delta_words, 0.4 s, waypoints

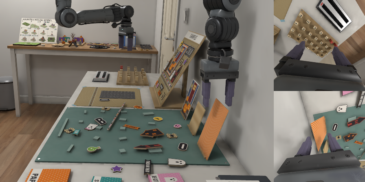R 244 246 750, 7 100 0, -100 7 -4, 55. L -60 222 1648, 0 100 0, -53 0 85, 94. Base. Camera 1214, 1 29 96, 100 -4 0

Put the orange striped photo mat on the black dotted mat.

R left 5 down 9 tipleft 1 close 44 L right 0 B500500500
